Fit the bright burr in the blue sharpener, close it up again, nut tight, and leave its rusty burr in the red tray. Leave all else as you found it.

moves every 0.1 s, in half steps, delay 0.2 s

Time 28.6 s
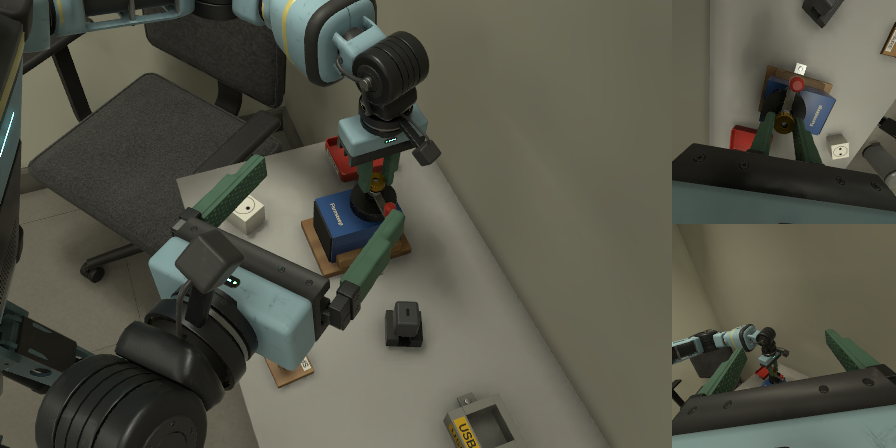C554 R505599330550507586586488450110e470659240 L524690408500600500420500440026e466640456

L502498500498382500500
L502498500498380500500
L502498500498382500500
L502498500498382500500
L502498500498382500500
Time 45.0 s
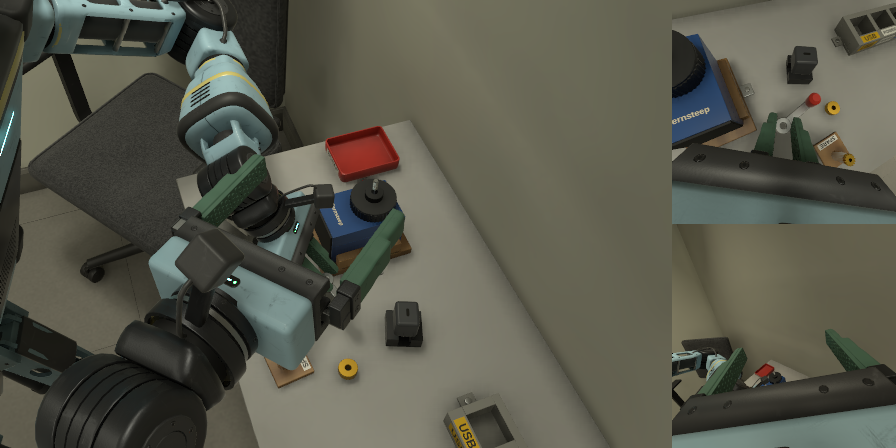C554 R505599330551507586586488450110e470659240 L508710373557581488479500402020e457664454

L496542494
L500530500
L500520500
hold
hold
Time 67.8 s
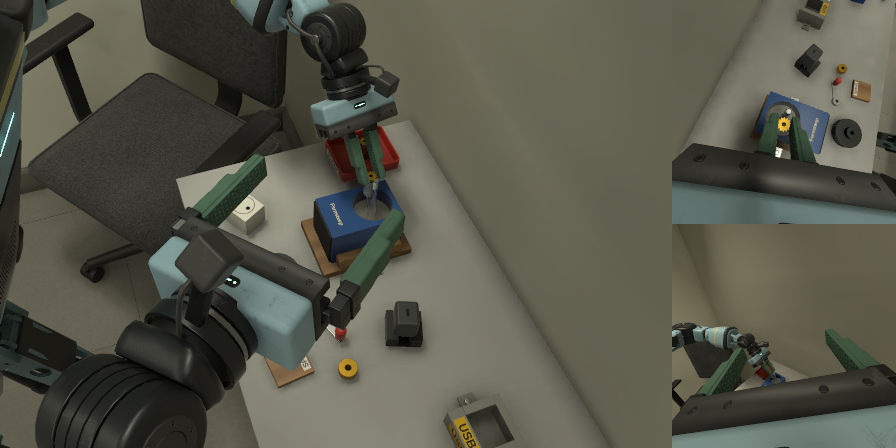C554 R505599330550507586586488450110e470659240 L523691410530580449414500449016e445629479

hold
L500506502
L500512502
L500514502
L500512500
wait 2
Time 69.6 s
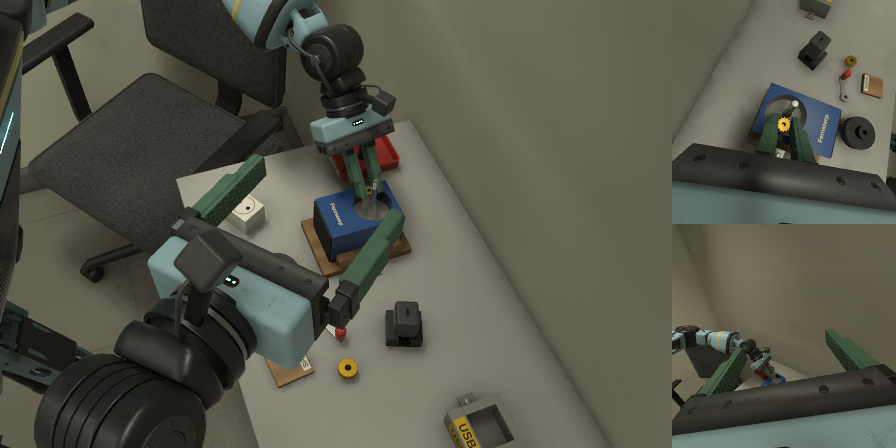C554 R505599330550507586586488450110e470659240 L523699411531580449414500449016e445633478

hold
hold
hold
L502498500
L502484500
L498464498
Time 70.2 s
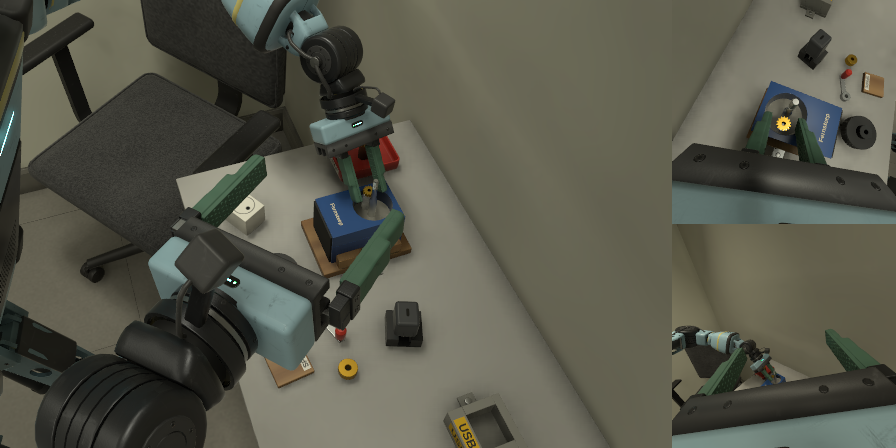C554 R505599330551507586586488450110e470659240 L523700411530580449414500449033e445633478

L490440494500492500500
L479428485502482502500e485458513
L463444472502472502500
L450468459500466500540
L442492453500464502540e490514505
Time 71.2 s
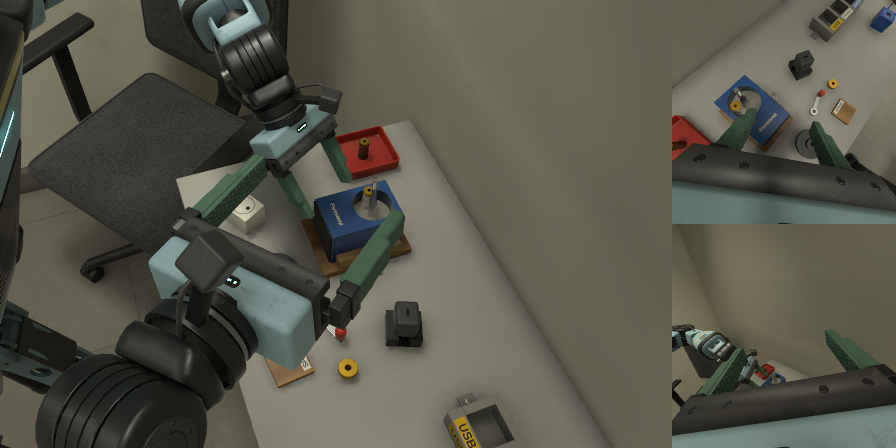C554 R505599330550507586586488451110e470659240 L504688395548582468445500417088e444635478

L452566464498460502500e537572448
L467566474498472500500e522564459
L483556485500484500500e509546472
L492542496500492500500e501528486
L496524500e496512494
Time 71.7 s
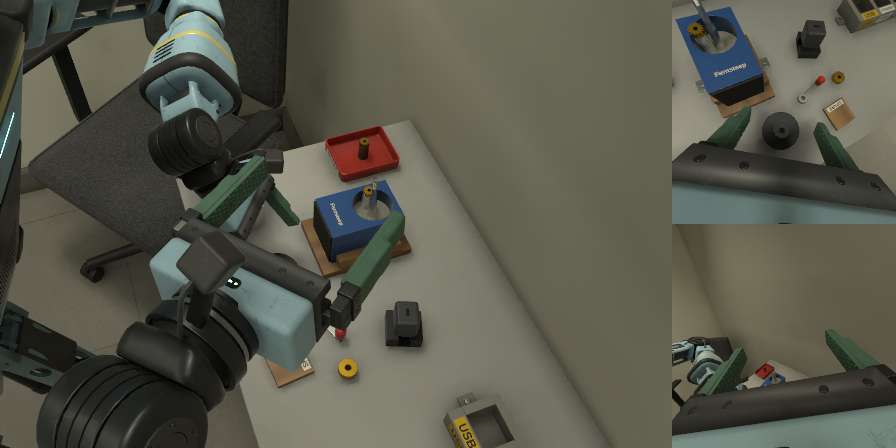C554 R505599330551507586586488450110e470659240 L491705385555582486476499403088e451652467

L498510500
hold
L500502500
hold
hold
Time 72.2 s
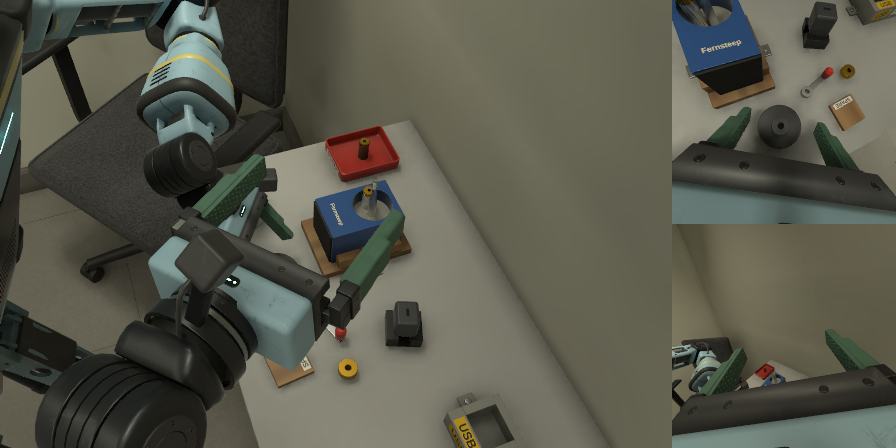C554 R505599330550507586586488450110e470659240 L490710384556582487478500402088e451654466

L502512502
L502526502
L500536502
L498538500
L500530500
L500518498
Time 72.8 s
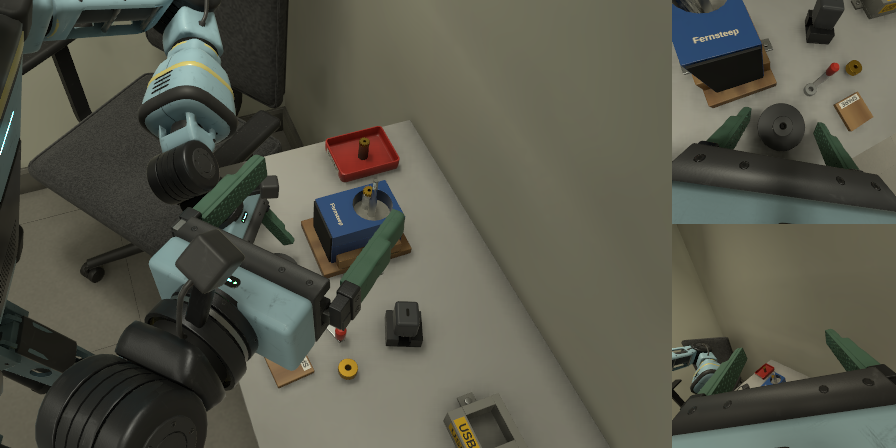C554 R505599330550507586586488450110e470659240 L490715385556582487478500402088e449657466

L500508498
L500504500
hold
L500500500500500500465
hold
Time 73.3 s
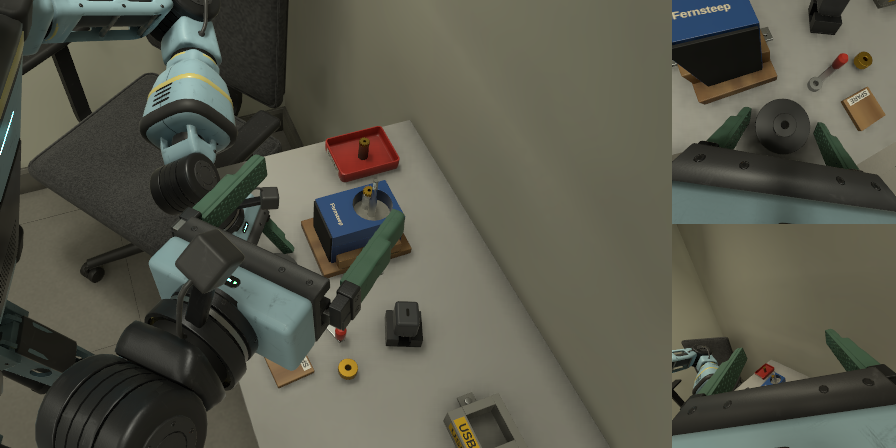C554 R505599330551507586586488450110e470659240 L490719385556582487478500402088e449659465

hold
hold
hold
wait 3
L500484502
L500464502
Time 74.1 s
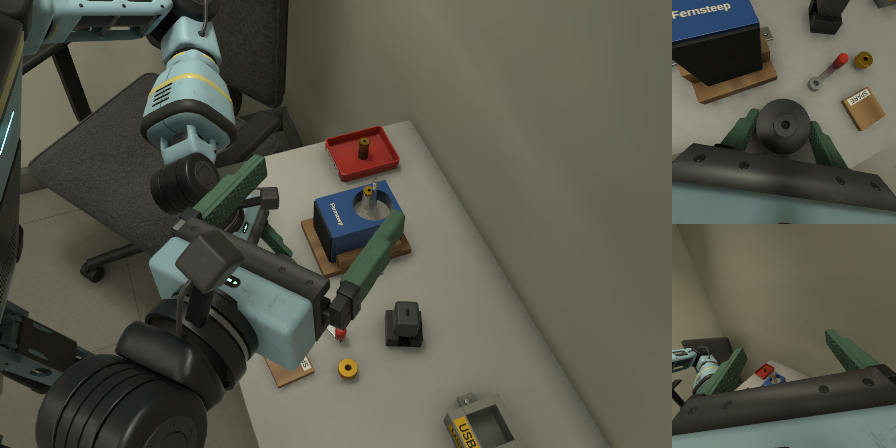C554 R505599330550507586586488450110e470659240 L490719384555582487478500402068e449659465

L504438504500502500500e513464511
L510416506502506500500e515446517
L521408513502510500500e507438524
L533408520500514500500e497432530
L545418528500516502500
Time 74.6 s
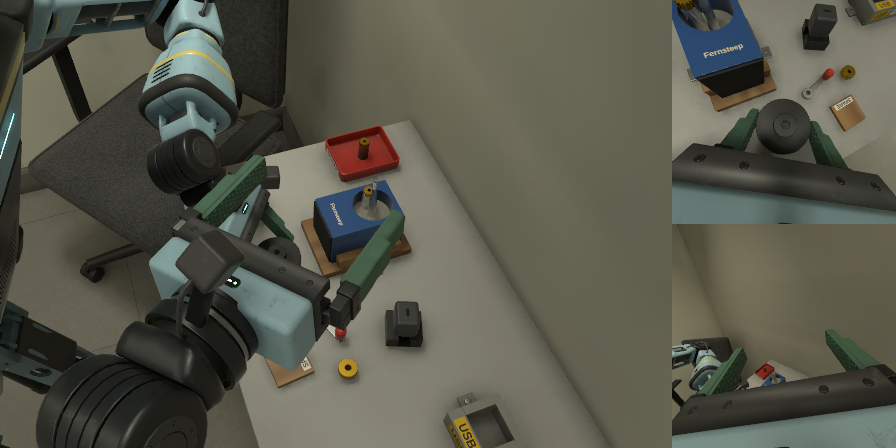C554 R505599330550507586586488451110e470659240 L492704386555582486475500403068e451648469

L558426535500516500500
L570440542500516500500
L576452548500514500500
L578462550500514500500
L578472548500514498500e494474508
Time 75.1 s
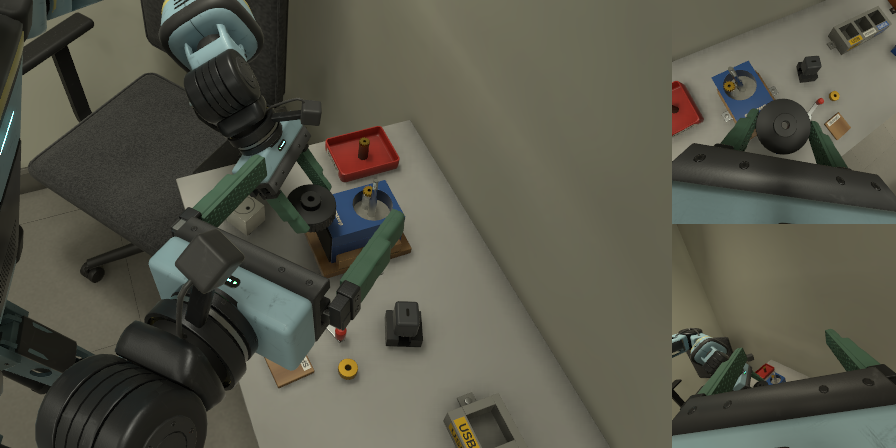C554 R505599330550507586586488450110e470659240 L507683395552582478461500408068e446633477

L570484544500510498500
L554498535
L533516520502502500500
L516532509
L506540504
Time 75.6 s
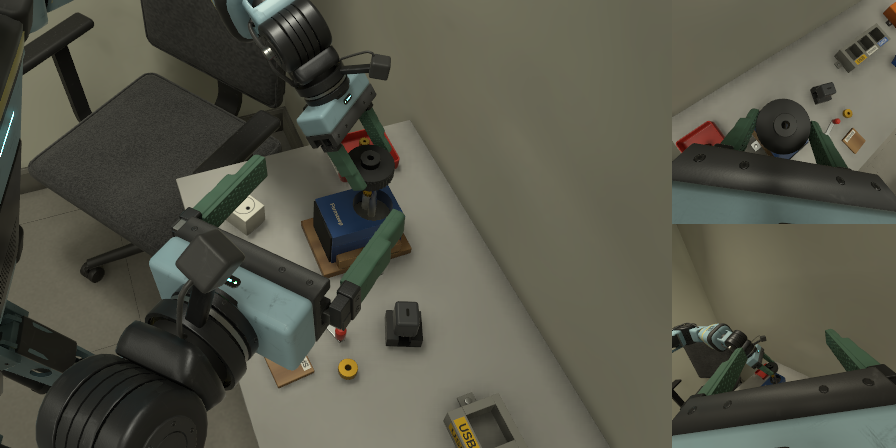C554 R505599330551507586586488450110e470659240 L525679406550582473453500412068e446630477

L502540502
L500536500
L498528498
L498522498
L500516500
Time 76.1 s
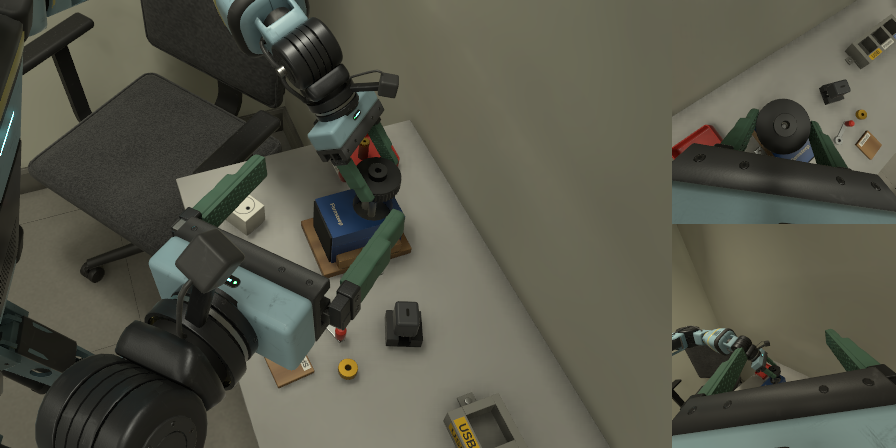C554 R505599330551507586586488450110e470659240 L526689407550582473453500412068e447635476

L500510500
hold
hold
hold
hold
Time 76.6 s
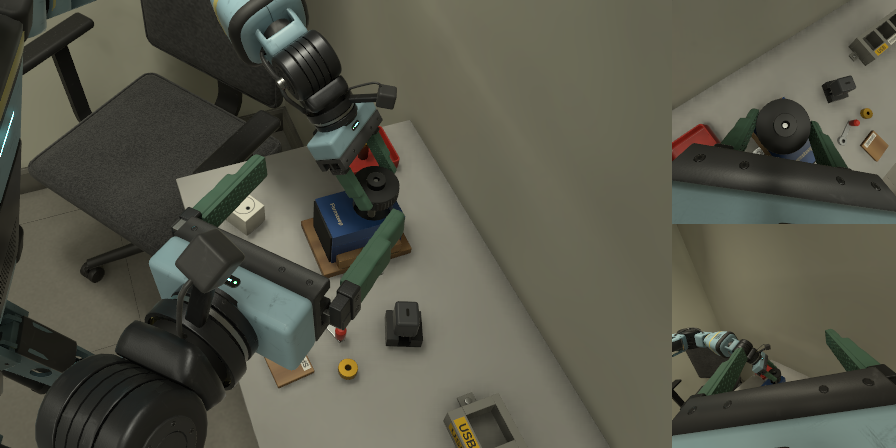C554 R505599330550507586586488450110e470659240 L526692407550582473453500412068e447636476

L500506500
L500514500
L498516500
L500514500
L500508500
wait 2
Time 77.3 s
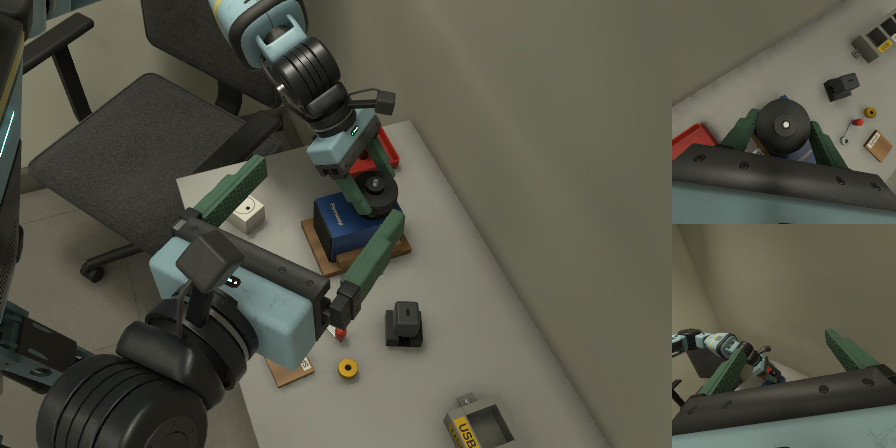C554 R505599330550507586586488450110e470659240 L526695407550582474453500412068e447637476

L500508500e500496500
L500514500
L500516500
L498516500
hold
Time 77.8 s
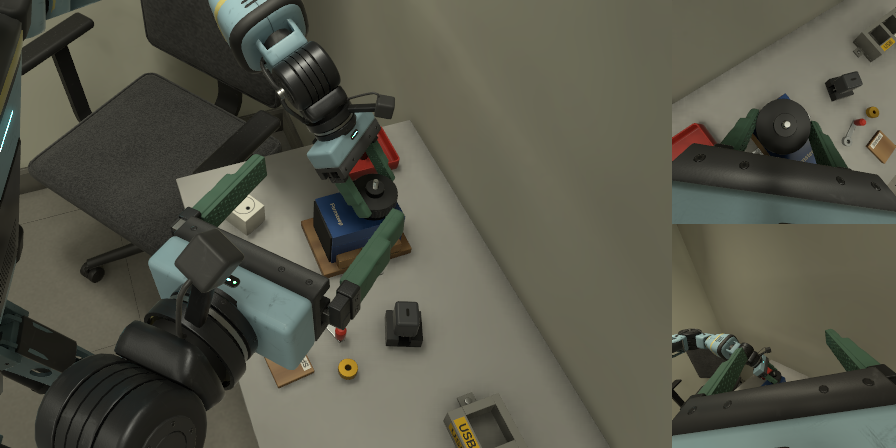C554 R505599330550507586586488450110e469659240 L526697407550582474453500412068e447638476

L500502500
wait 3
L500502500
L500504500
L500504500
L500502500500500500519
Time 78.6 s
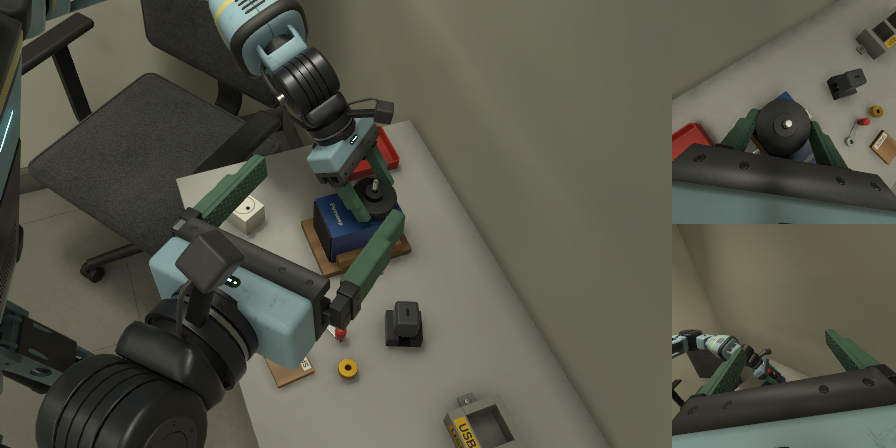C554 R505599330550507586586488450110e469659240 L526699407550582474453500412068e447638475

hold
L500502500
hold
L500498500
L500482500
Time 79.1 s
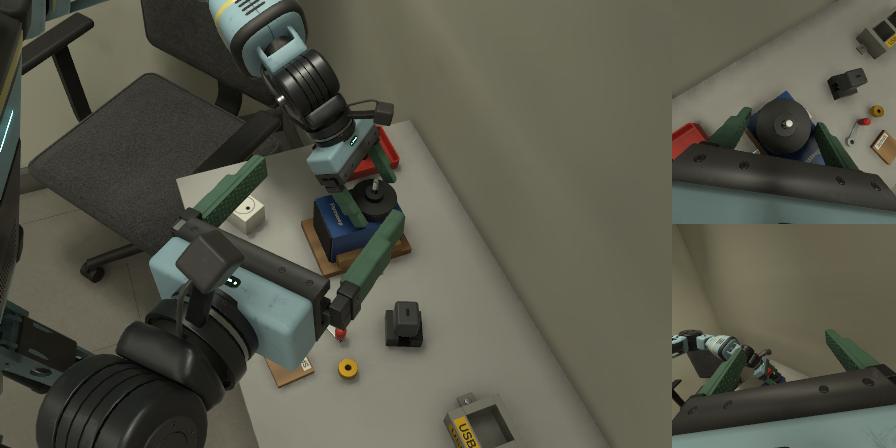C554 R505599330550507586586488450110e469659240 L526700407550582473453500412087e447638475

L500462498
L494438492500498500500
L487422479500494500500
L476434457498490500500e518476491
L465462436498486500460e531488480
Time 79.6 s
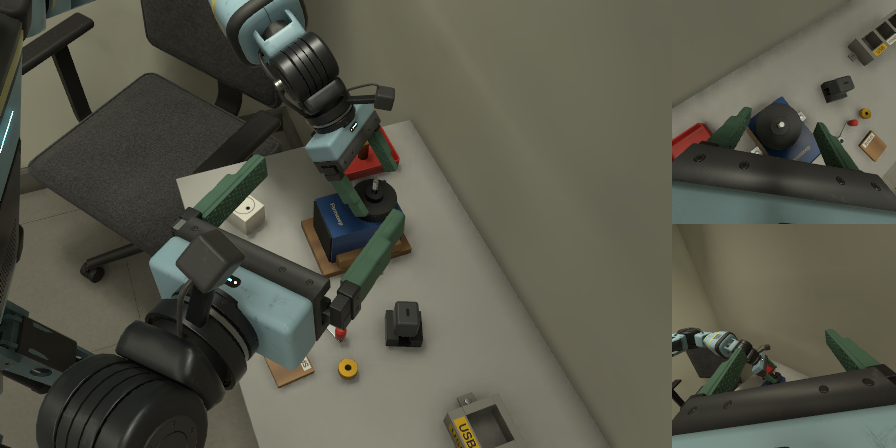C554 R505599330550507586586488450110e469659240 L524687405551582474455500411087e447634476

L458494422500484500460
L454520412500482498460
L452542412500482498465
L456556420498482500500
L463570432498482500500e537556436
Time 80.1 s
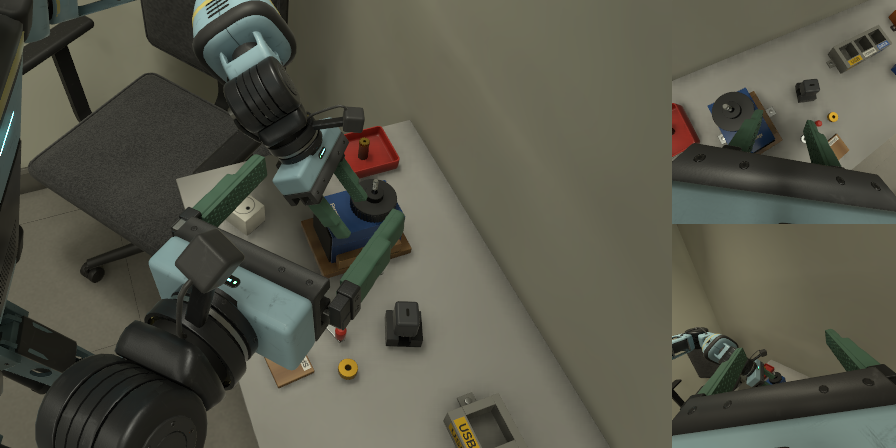C554 R505599330551507586586488450110e470659240 L513687384555582482469500405043e459639465

L471582446500484500500e525558439
L482582465500488500500e510554456
L489572481498492500500e499546474
L494550492e495530488
L498530498
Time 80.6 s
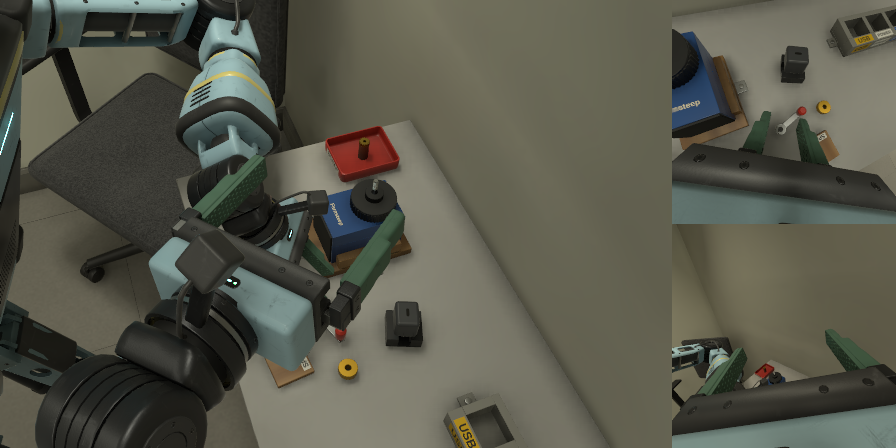C554 R505600330551507586586488450110e470659240 L507708371557582489482500402037e464653452

L500514500
hold
hold
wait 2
L500512500
L500526500
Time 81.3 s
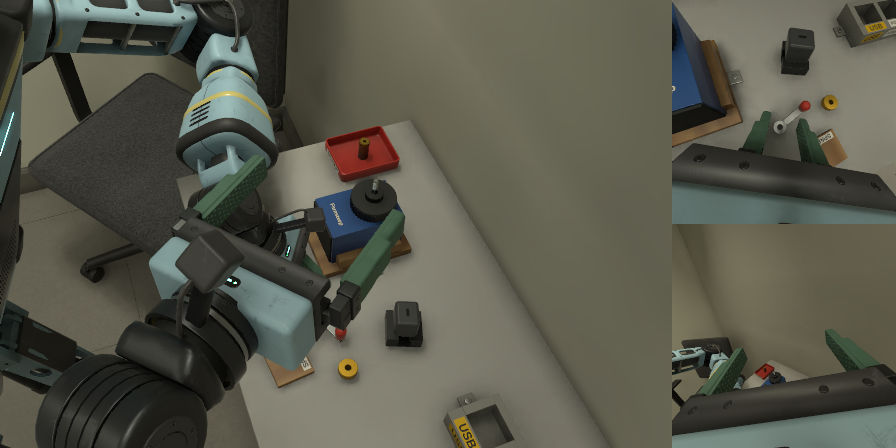C554 R505599330550507586586488450110e470659240 L506712371557581489482499402037e463656451

L500536500
L500536500
L500528500
L500518500
hold
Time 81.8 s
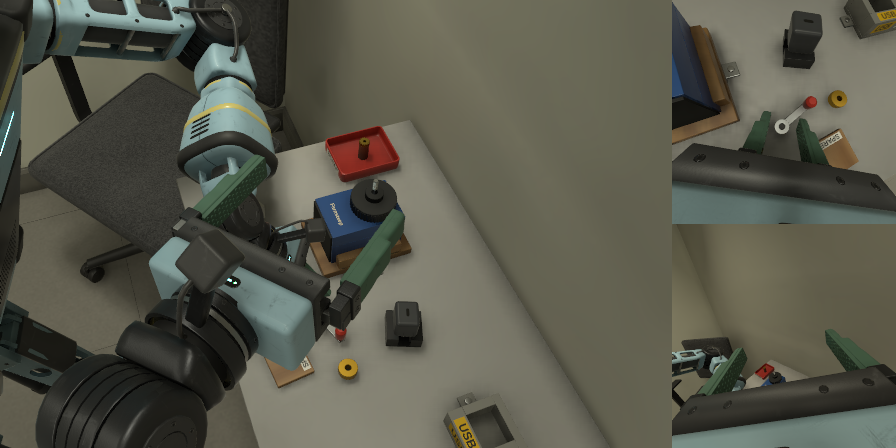C554 R505599330551507586586488450110e470659240 L506720371557582489482499402037e462660450

hold
L500500500500500500470
hold
hold
hold
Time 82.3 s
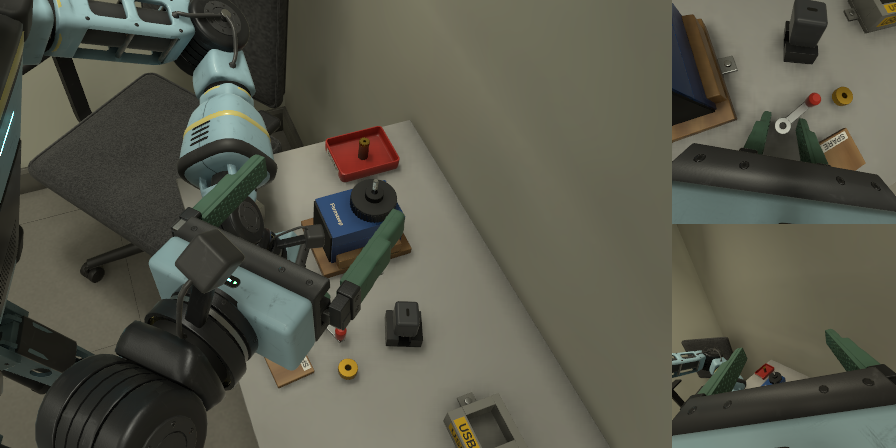C554 R505599330551507586586488450110e470659240 L506721371557582489482500402022e461661450

hold
hold
L500484500e506488500
L502462504e510476506
L511436519500504500500e505458526
L518420535502512500500e498442546
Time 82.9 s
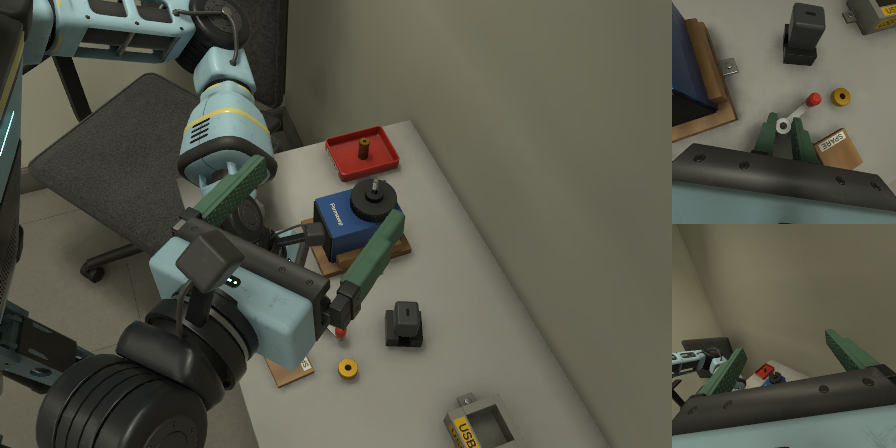C554 R505599330550507586586488450110e470659240 L507717371557581489482499402020e462658451

L527414551500518498500e485430561
L533424564500522500500
L539428570500522500500
L540432572500522500500
L542436574500524500500
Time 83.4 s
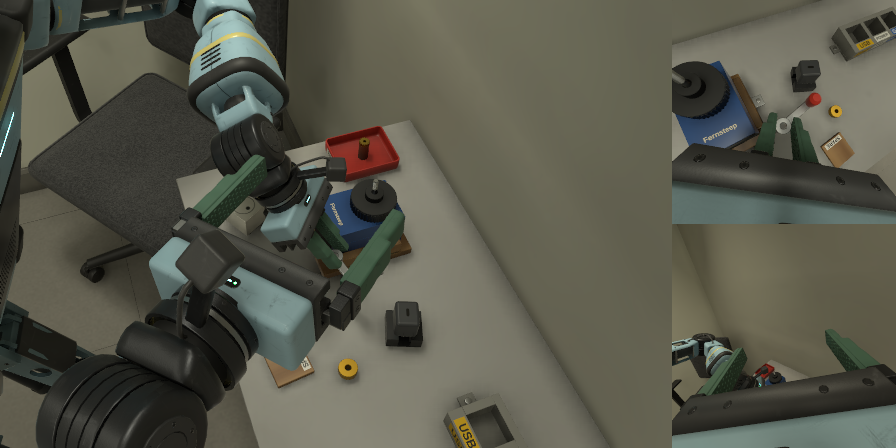C554 R505599330550507586586488451110e470659240 L514696385555581480466500406020e457640467

L542440574502522500500
L537450566502516500500
L529464556500510500500e475470521
L520484539500506500500
L513502525
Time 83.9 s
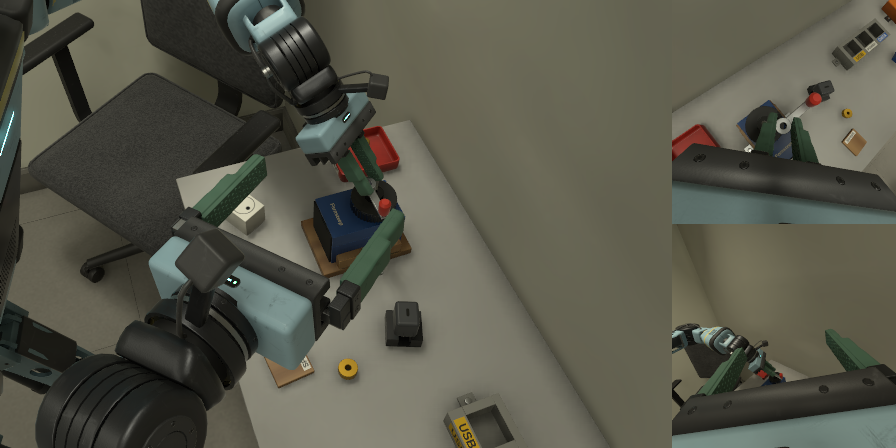C554 R505599330550507586586488451110e470659240 L524681404550581471451500413020e447629477

L505518510
L502522502
L500514500
L500504500
hold
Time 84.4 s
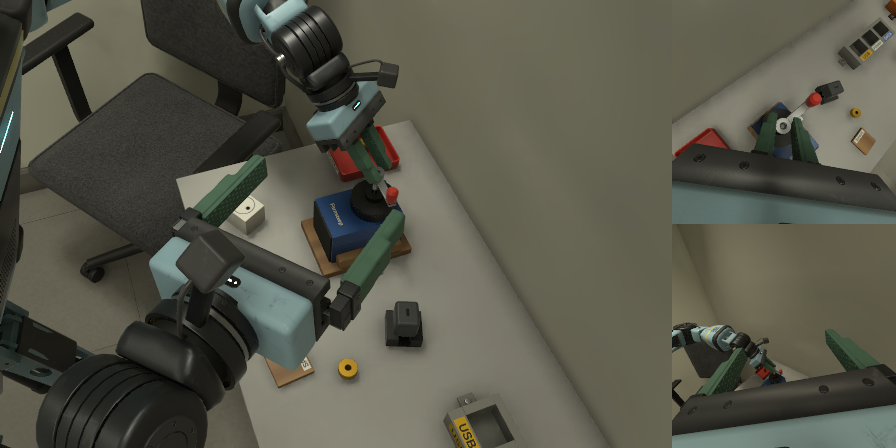C554 R505599330550507586586488450110e469659240 L526684407550581471450500414020e446630478

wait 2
L500508498
L498514498
L498514500
L500512500
L500508500
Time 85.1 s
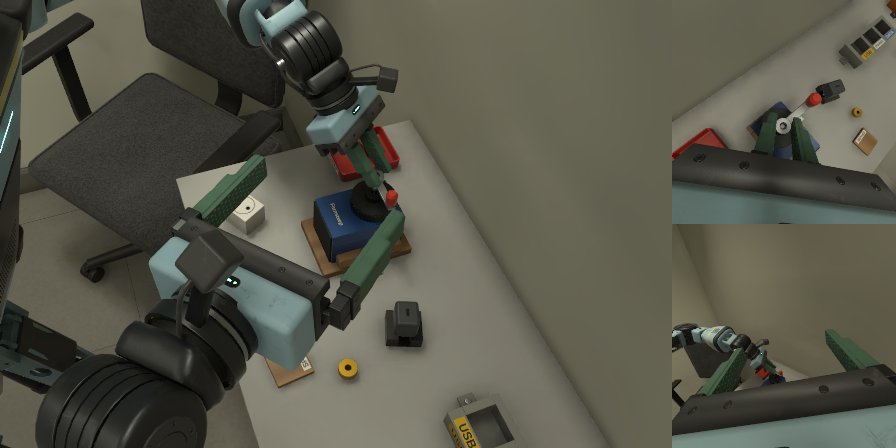C554 R505599330551507586586488450110e469659240 L526686407550581471450500414020e446631477

hold
hold
hold
L502510500
L502518500
L500522500
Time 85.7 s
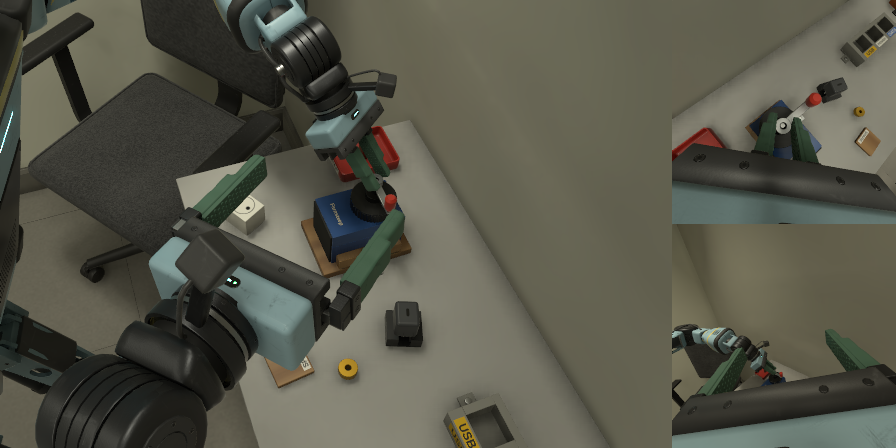C554 R505599330550507586586488450110e469659240 L526687407550581471450500414020e446631477

L500518500
L500512500
hold
hold
hold
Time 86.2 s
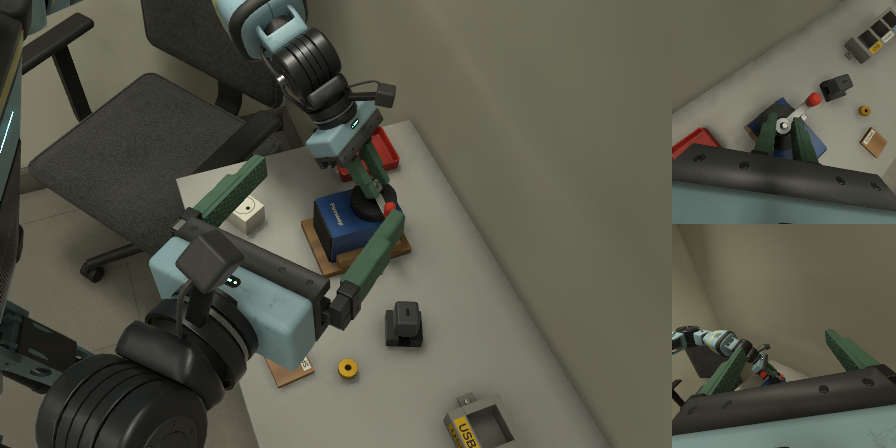C554 R505599330550507586586488450110e469659240 L526692407550581471450500414020e446633477

L500500500500500500516
hold
hold
hold
L500492500
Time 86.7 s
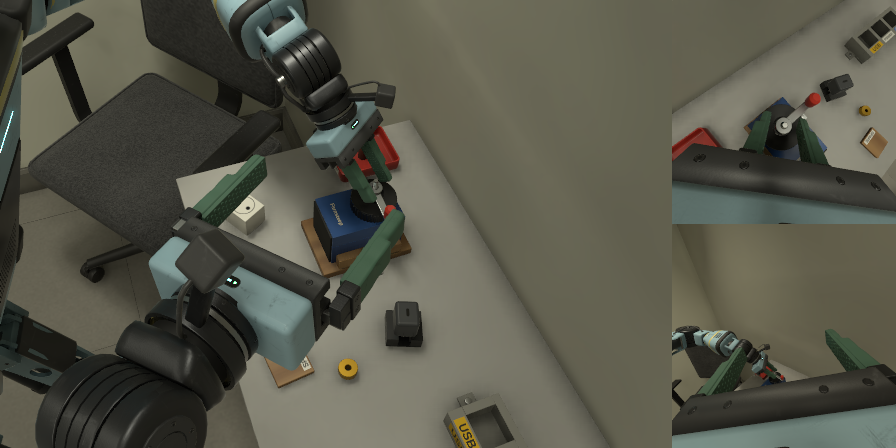C554 R505599330550507586586488450110e469659240 L526692407550581471450500414036e446633477

L500478500
L498462492498498502500
L497448478498492506500e516474493
L492452456495482516506
L489470429491468526500
L488494413490456532500
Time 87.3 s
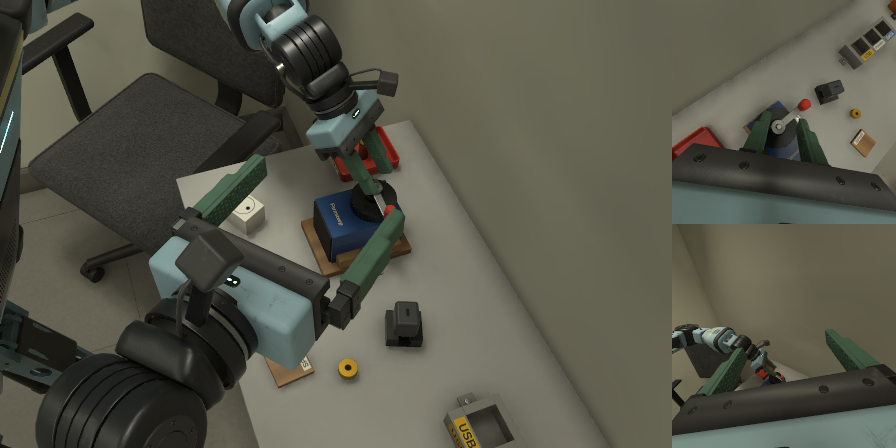C554 R505599330550507586586488450110e470659240 L525683404549583472454497411036e450629475

L487512407490450536500
L485524405490444536500e574504414
L485528407492442534500
L483530407496442534500
L483534407498440532500
